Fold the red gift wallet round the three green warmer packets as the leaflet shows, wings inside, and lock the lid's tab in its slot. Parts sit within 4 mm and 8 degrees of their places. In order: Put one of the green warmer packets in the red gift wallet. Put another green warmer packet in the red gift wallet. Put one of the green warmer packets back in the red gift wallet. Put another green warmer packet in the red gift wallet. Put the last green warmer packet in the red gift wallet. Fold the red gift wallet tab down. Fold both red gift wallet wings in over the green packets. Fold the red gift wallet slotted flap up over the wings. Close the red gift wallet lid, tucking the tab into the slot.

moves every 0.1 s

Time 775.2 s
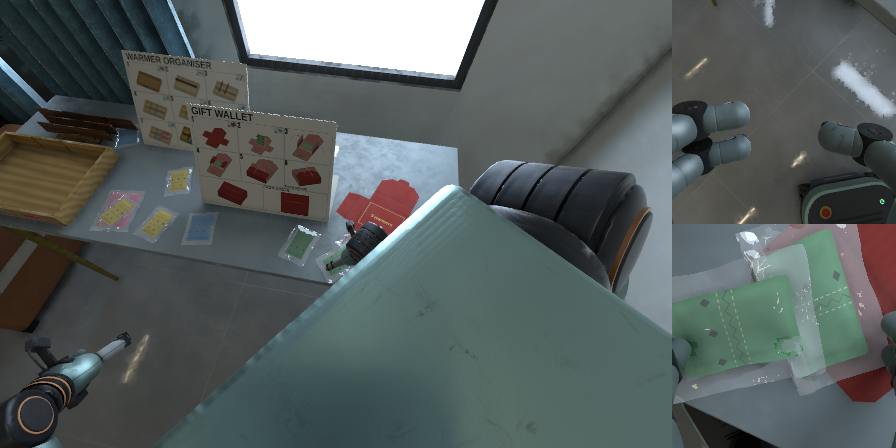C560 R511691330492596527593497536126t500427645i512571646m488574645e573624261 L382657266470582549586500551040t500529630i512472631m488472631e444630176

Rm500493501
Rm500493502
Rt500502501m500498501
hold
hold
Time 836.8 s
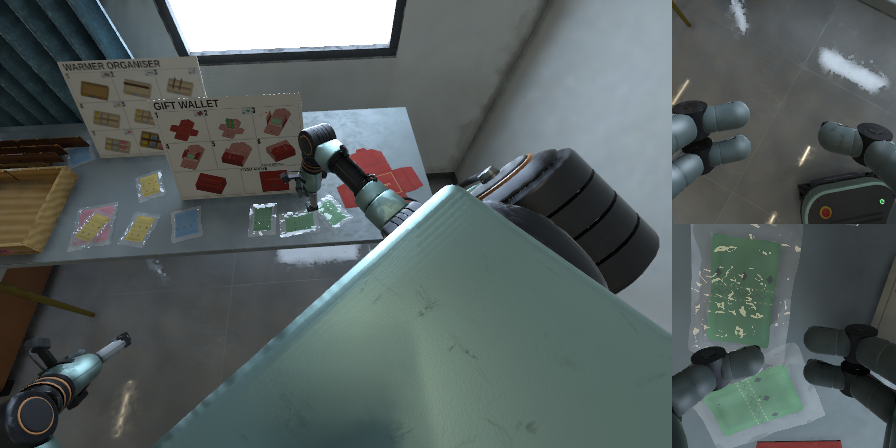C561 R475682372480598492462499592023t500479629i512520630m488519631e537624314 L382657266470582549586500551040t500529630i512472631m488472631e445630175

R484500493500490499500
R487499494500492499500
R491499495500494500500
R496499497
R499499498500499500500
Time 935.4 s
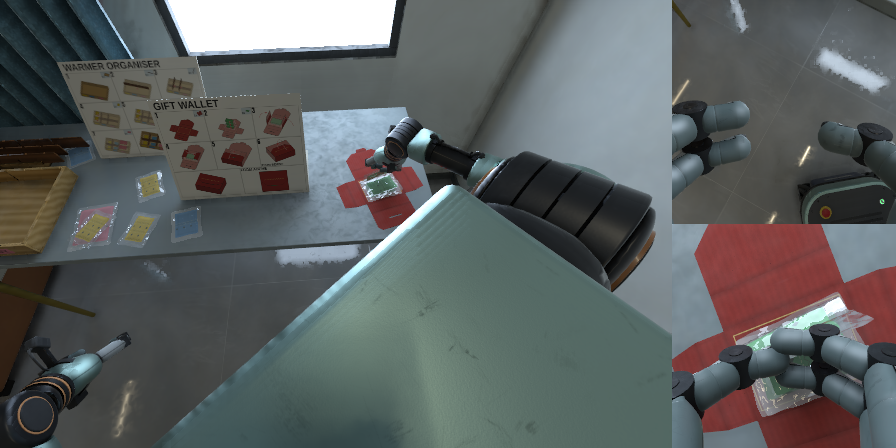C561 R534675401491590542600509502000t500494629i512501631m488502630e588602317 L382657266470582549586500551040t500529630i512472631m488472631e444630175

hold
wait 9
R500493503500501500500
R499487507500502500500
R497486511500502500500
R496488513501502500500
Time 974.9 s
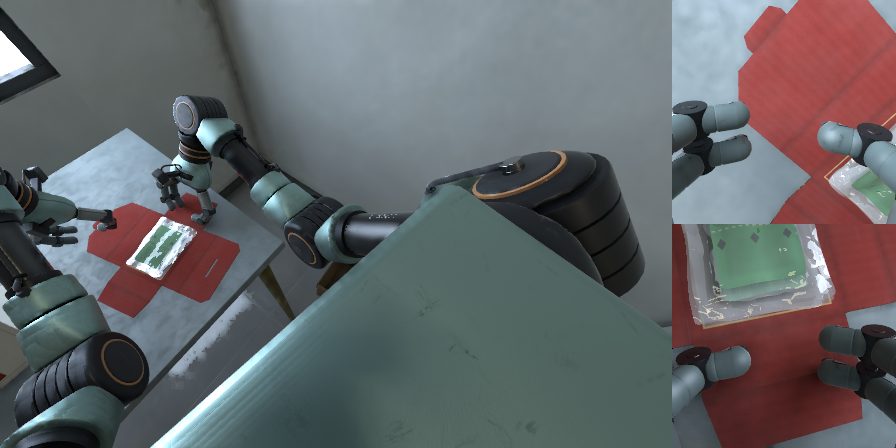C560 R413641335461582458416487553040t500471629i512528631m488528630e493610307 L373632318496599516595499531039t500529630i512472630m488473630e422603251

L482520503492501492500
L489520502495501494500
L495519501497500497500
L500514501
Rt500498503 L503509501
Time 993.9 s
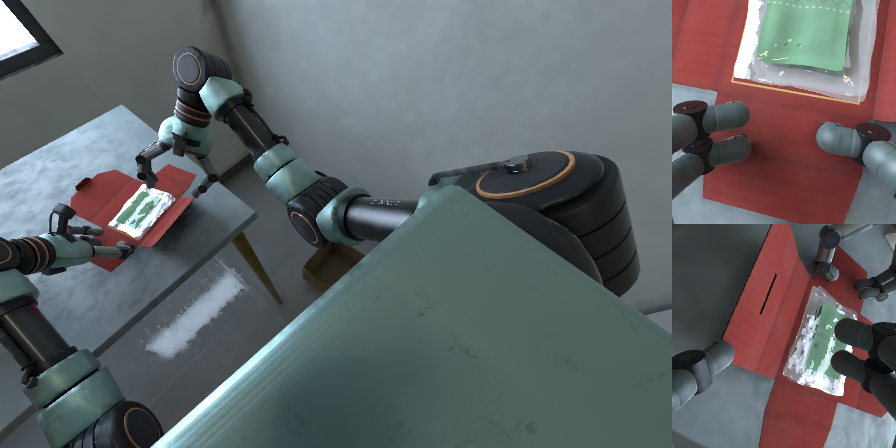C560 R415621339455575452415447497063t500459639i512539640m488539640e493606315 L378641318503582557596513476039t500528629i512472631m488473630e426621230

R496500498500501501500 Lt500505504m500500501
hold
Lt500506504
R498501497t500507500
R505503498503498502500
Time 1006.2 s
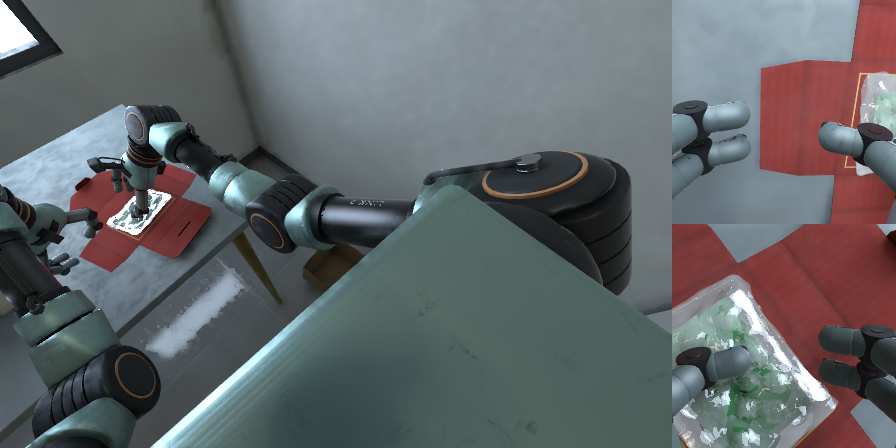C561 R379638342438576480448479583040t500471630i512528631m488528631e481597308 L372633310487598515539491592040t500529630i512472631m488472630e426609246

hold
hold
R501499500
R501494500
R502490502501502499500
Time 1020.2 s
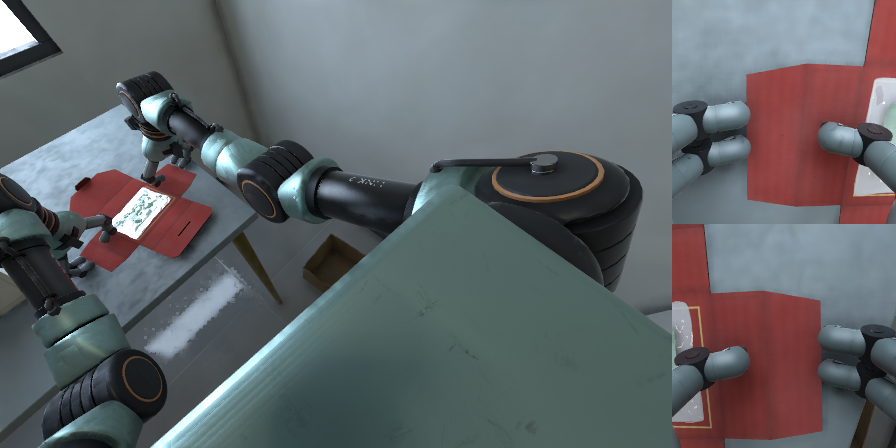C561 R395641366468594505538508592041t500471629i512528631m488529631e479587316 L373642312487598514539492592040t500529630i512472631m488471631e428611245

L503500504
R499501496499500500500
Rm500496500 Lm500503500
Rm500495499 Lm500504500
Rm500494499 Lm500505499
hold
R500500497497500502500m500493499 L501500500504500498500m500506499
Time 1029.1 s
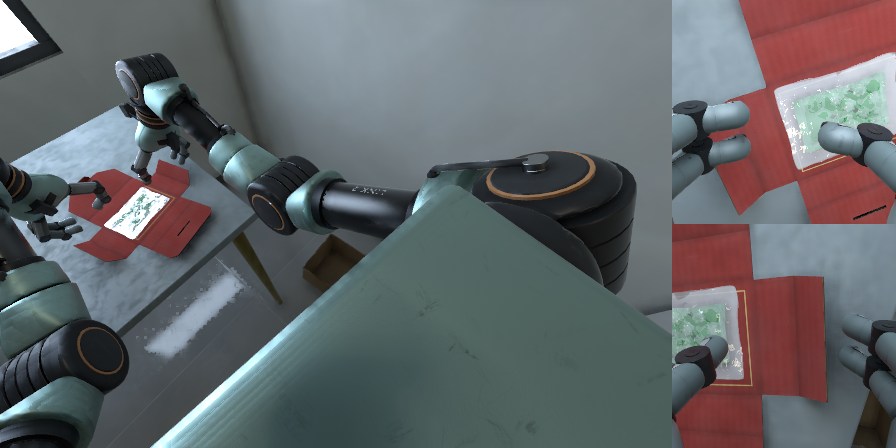C561 R398631361460592497539520590075t500453646i512546647m488545646e482594314 L372628326499597524569483571040t500529630i512472631m488472631e419598252

R508496498494501507500 L495499512505517497500
R509496498494501507500 L496503511505515498500
R508495498494500507500 L498509509504512498500
R507496499496500505500 L501515505502507499500
R506496499497501504500 L503518503501503500500
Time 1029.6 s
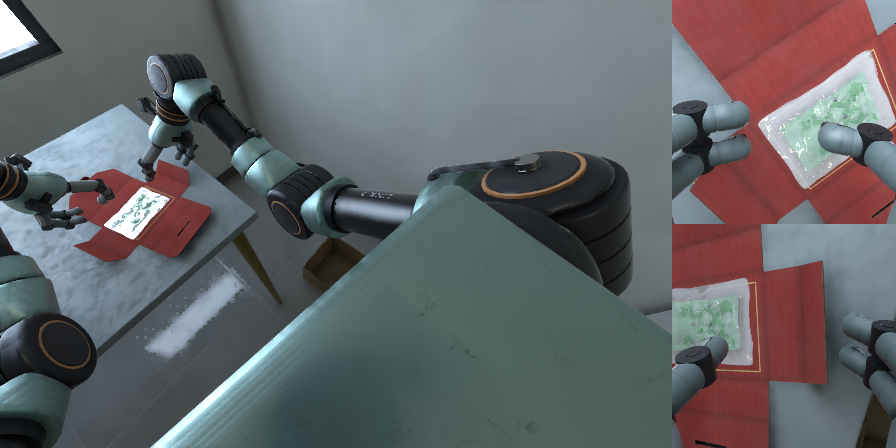C561 R401629360450586488537533587075t500453646i512546647m488545646e488600315 L370632332509595530583476551040t500529630i512472631m488472631e413592253

R504497498497501503500 L504519501
R504497499497500503500 L504517500
L503510500
hold
L501499499
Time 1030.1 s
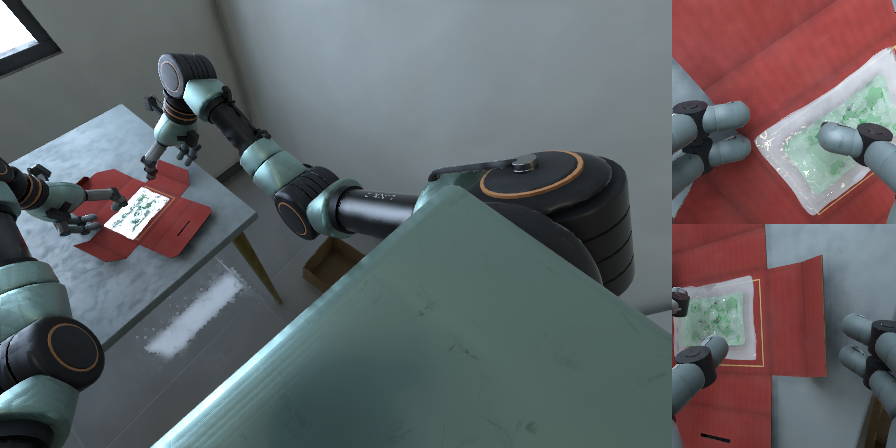C561 R403628360447583486536538585075t500453646i512546647m488545646e490601316 L372639332509595530583476550040t500529630i512472631m488472631e415594252

hold
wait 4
L501499500
L501500500
L502499501
L503499500
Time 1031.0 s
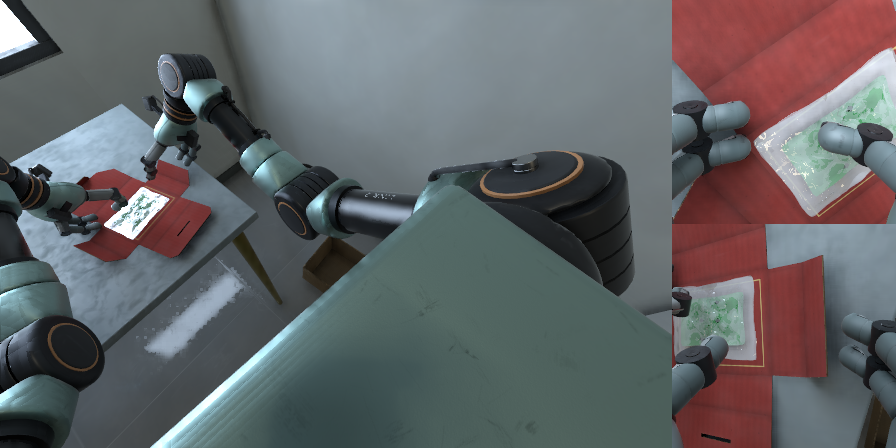C561 R403628360447583486536538585075t500453646i512546647m488545646e490601316 L372639333509595530583476550040t500529630i512472631m488472631e415594252

L503499500
L503499500
hold
hold
hold
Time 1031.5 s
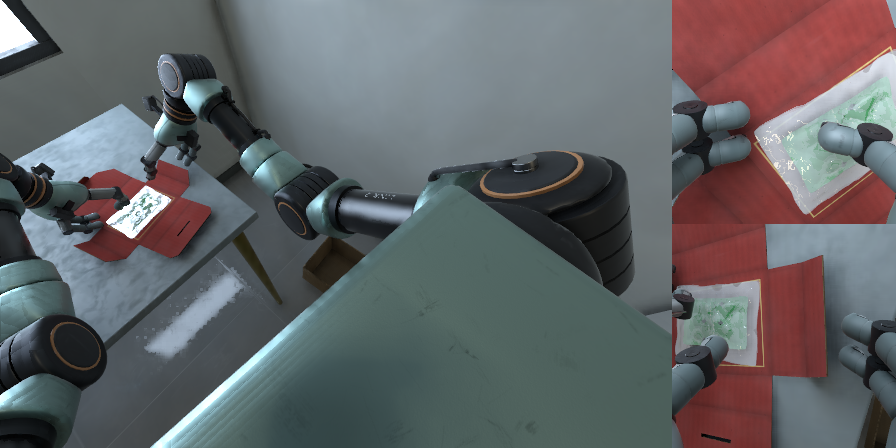C561 R403628360447583486536538585075t500453646i512546647m488545646e490601316 L373639333509595530583476550040t500529630i512472631m488472631e415594253

hold
hold
hold
L497498504
L495496508
L498496511
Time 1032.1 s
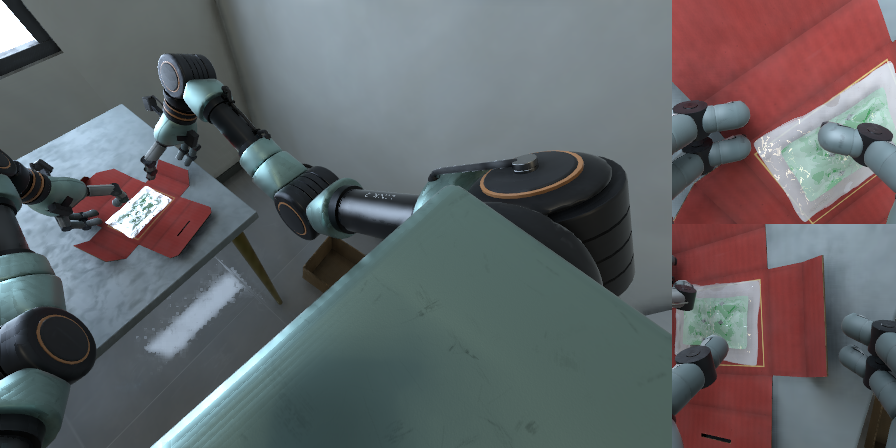C561 R403628360447583486536538585075t500453646i512546647m488545646e490601316 L371639336509595530583476550040t500529630i512472631m488472631e414591254

L504499512
L508500512
L508500509
L506499504
L505500499
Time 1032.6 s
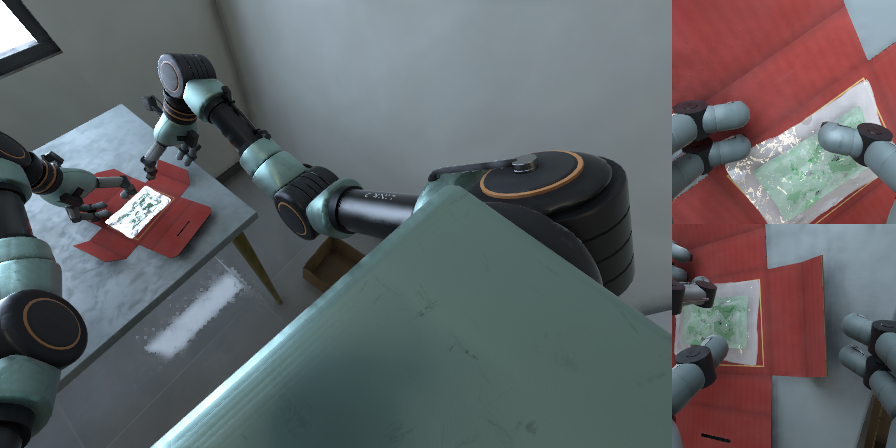C561 R403628360447583486536538585075t500453646i512546647m488545646e490601316 L374639341509595530583476550040t500529630i512472631m488472631e414585257

hold
L503499498
hold
L502499498
hold
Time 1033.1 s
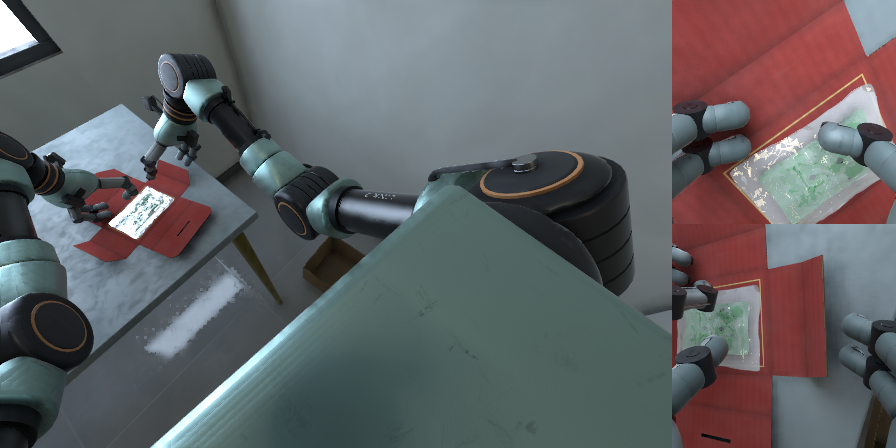C561 R403628360447583486536538585075t500453646i512546647m488545646e490601316 L374640340509595530583476550040t500529630i512472631m488472631e415587257

hold
hold
hold
L501498498
hold
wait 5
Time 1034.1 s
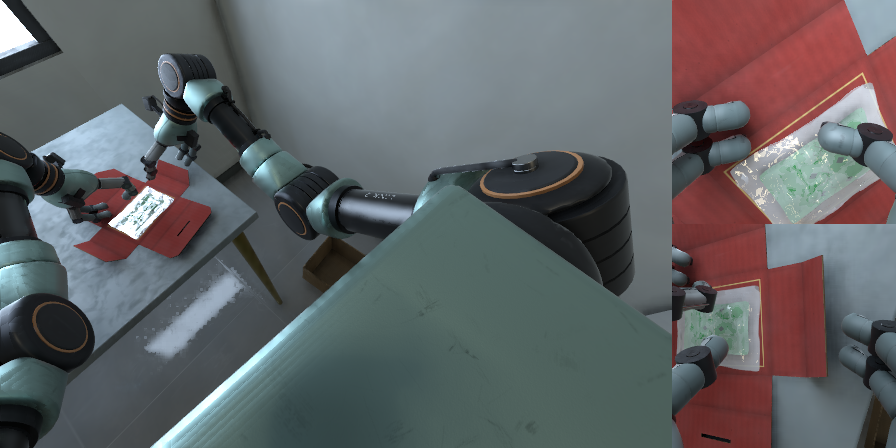C561 R403628360447583486536538585075t500453646i512546647m488545646e490601316 L374639340509595530583476550040t500529630i512472631m488472631e415587257

hold
L499488498
L497478496t500504500i500496500m500496500
L495472489501495499500t500507506i500487511m500488511
L495473483502490497500t500515514i500484515m500484515
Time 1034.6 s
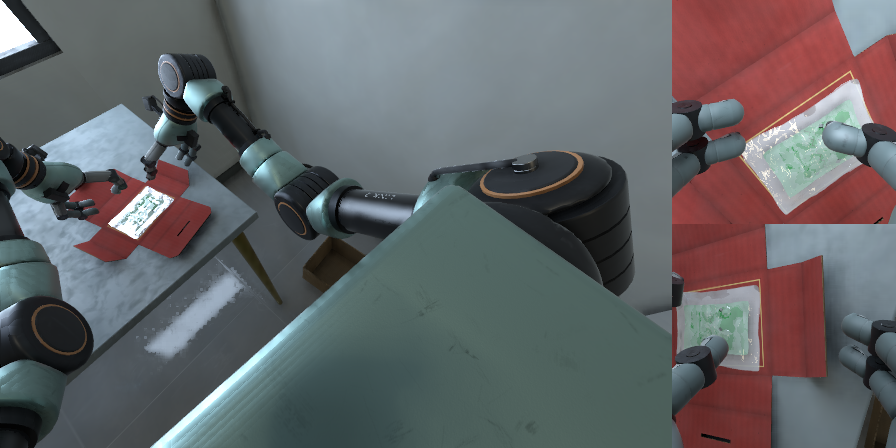C561 R403628360447583486536538585075t500453646i512546647m488545646e490601315 L373631338509595531580475554052t500534633i512465636m488465637e414588256

L495479478502486496500t500517514m500487512
L495486476502484496500t500513510i500492506m500491506
L495489474502482496500i500494503m500494503
L496489474502482496500
L496489474502482496500m500498501
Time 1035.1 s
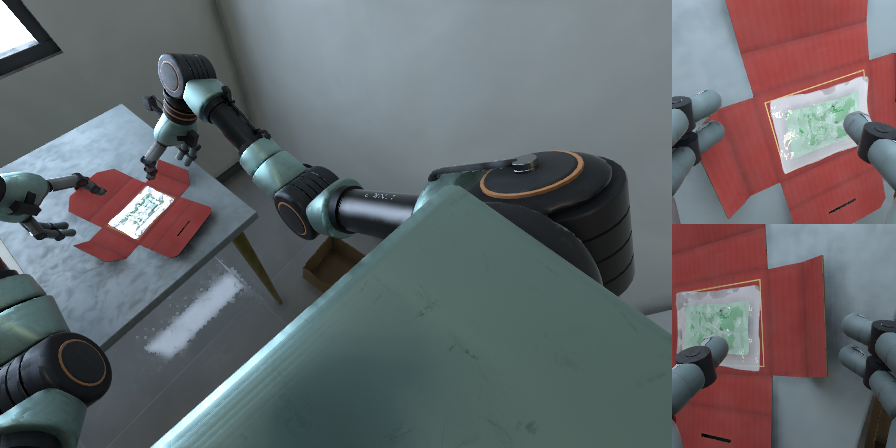C561 R403628360447583486536538585075t500453646i512546647m488545646e490601316 L370624325505593537559467574081t500549646i512451647m488451647e415599248

R501499499 L496491475503483496500t500501500
R501500499 L497499480502486496500
R500502498 L498509485501489497500
R500503498 L499517493
R500503498 L500520497500498500500
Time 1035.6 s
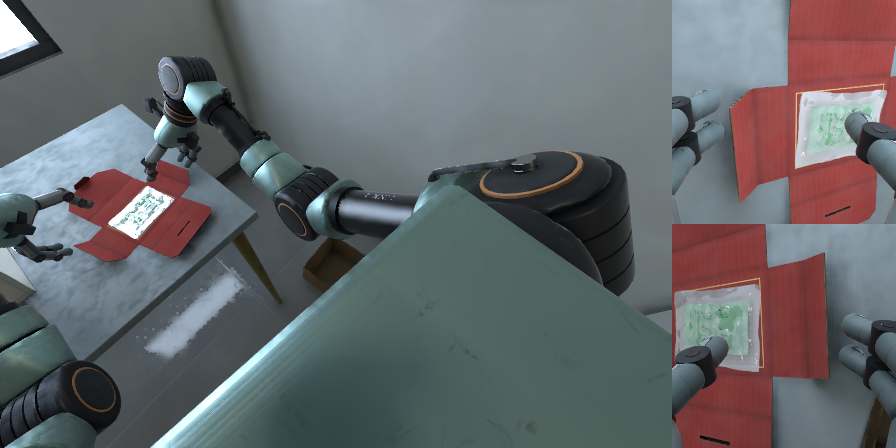C561 R402629360447583486536538585075t500453646i512546647m488545646e490601315 L368627318501591541542463583082t500550646i512450647m488451647e416607241

R499506496 L502518502
R498508493 L504513505
R499507493 L504507506
R499504494 L503504505
R498502492 L504501507
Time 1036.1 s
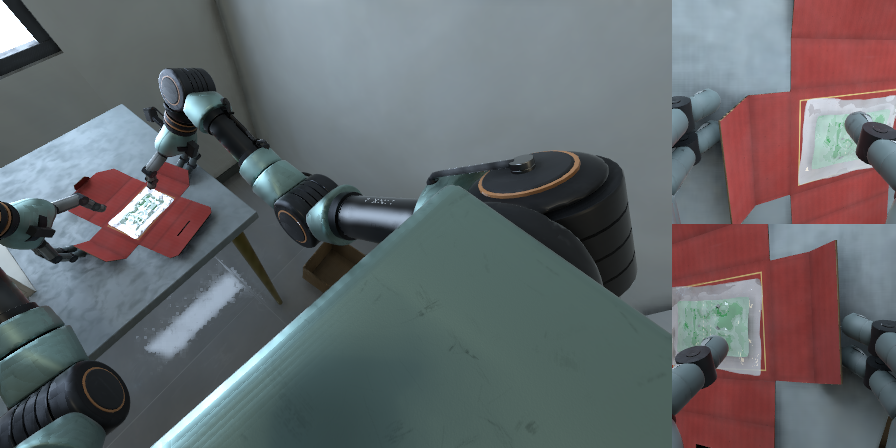C561 R401633357447584486536538585075t500453646i512546647m488545646e490603313 L369633321501591540542463583082t500550646i512450647m488451647e418609241

R497501490 L505501509
R496498490 L505498509
R497497491 L505496507
R497493492 L504493506
R497490493 L504490505
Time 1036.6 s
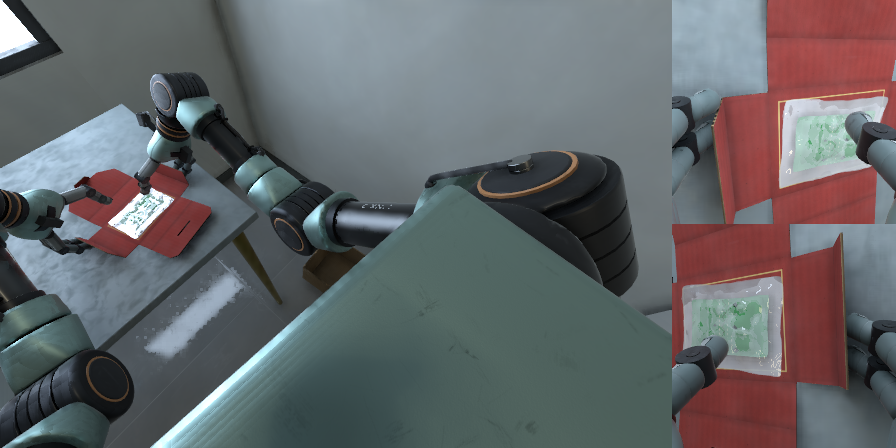C561 R399632353447584486536538585076t500453646i512546647m488547646e488604310 L371632325501591540542463583083t500550646i512450647m488450647e419607244

R498489494 L504490504
R498491495 L504491504m500502500
R498492495m500497501 L503492504
R498492495 L503492504m500503500
R498491494m500496501 L504491505
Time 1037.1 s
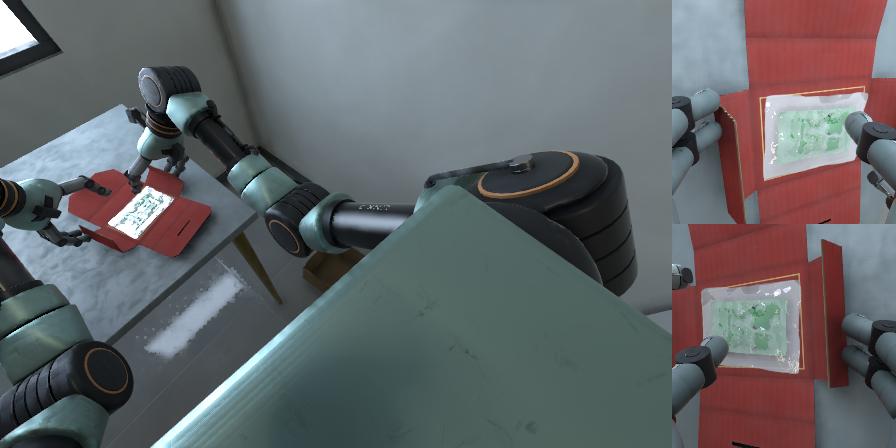C561 R398628350447584486536537585076t500454646i512546647m488547647e487603309 L373628327501591540542463583083t500550646i512450647m488450647e419605247

R497491492m500496500 L505491506
R496491492m500496500 L505491506m500503500
R496491492 L505491506m500503500
R496491491498500500500 L506491508m500504500
R495491490496500500500m500497500 L507492510
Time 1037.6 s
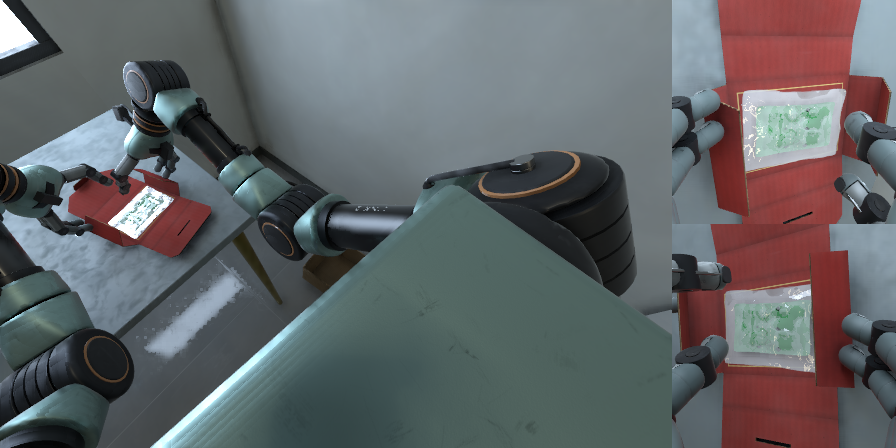C561 R396623346447583484536539585075t500454646i512546647m488545647e484602307 L375624331501591540542463583082t500550646i512450647m488451646e420602250

R495491490495500500500 L507492510
R495492490495500500500 L507493510
R495494490494500500500 L507496511
R495498489493500500500 L506499512m500501500
R497502492495500500500m500499499 L505502509
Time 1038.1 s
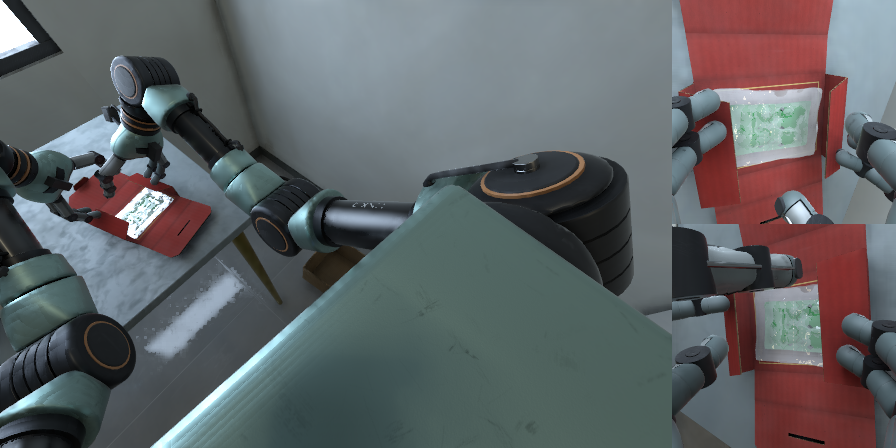C561 R393621341447581476536547580074t500453646i512546647m488544647e482599307 L378622337501591540542463583082t500550646i512450647m488453646e422598254

R498503495497500500500 L503504504
R500504497m500500499 L502505501m500500501
R500504498499500500500m500501500 L502505501
R500503498m500502500 Lm500499501
Rm500503501 Lm500499500
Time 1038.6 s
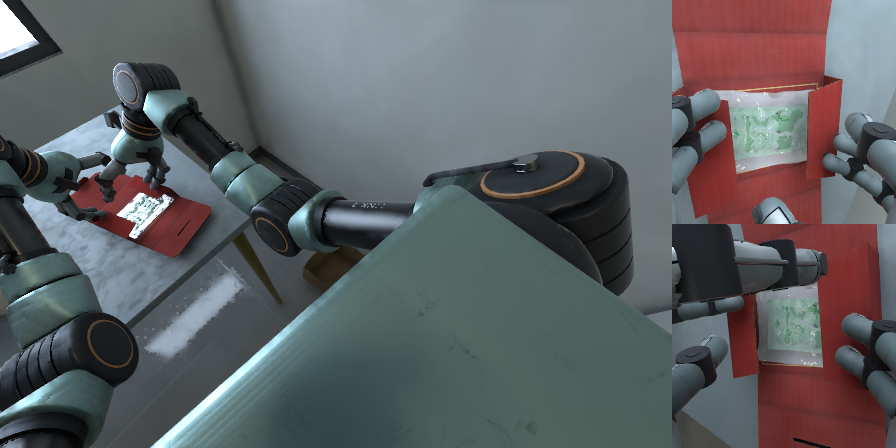C561 R392623340447581474536549579074t500453646i512546647m488543646e482599307 L378624339501591540542463583082t500550646i512450647m488452647e422598254

hold
Rm500503501 Lm500499500
Lm500498500
Rm500502500 Lm500498500
Rm500502500 L500500500m500498499
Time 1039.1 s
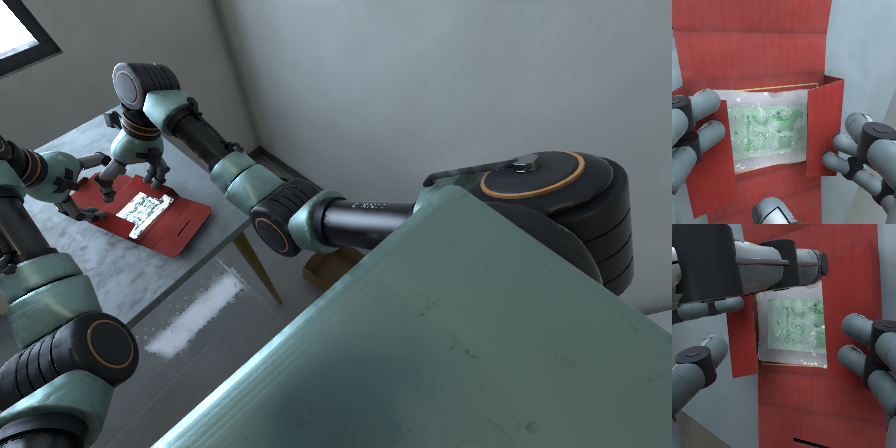C561 R392623340447581474536549579075t500453646i512546647m488545647e482599307 L378624339501591540542463583082t500550646i512450647m488451647e422598254

hold
hold
Rm500502500
hold
hold
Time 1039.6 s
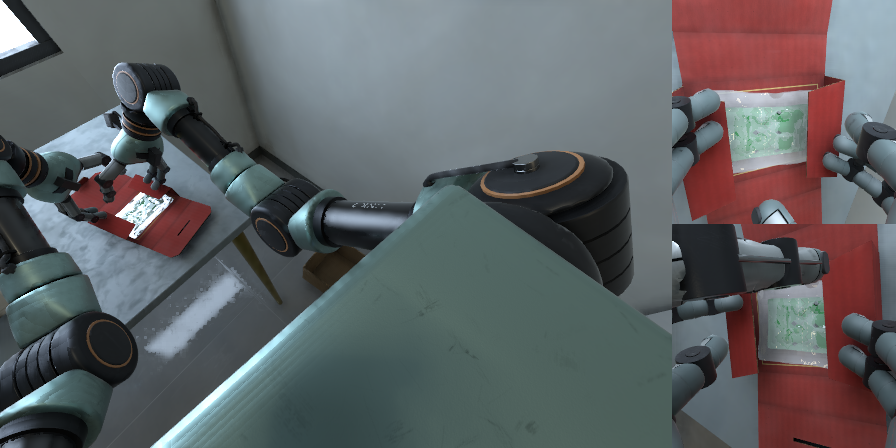C561 R392623340447581474536549579075t500453646i512546647m488545647e482599307 L378624339501591540542463583083t500550646i512450647m488450646e422598254

hold
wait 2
Lm500500501
hold
Lm500501501
Lm500501500
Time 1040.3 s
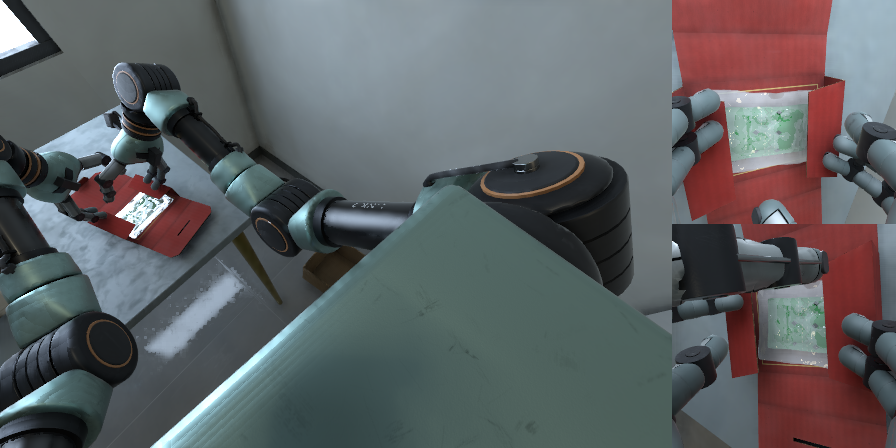C561 R392623340447581474536549579075t500453646i512546647m488545647e482599307 L378624339501591540542463583083t500550646i512450647m488450647e422598255

hold
hold
hold
Rm500502499
L502501500497501502500
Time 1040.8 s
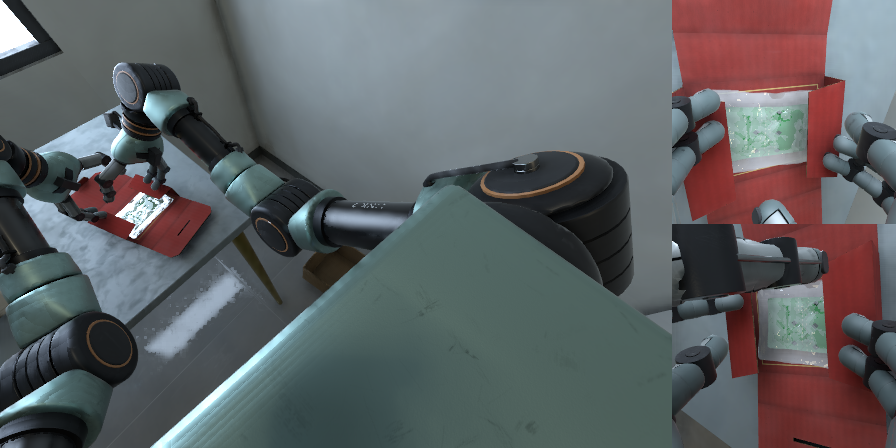C561 R392623340447581474536549579075t500453646i512546647m488546647e482599307 L378624339501591540542463583082t500550646i512450647m488451647e422598254

L503504502490501505500
L504505504485501508500
L504506504484502509500
L504506503484502509500
Rm500501501 L504506503484501509500
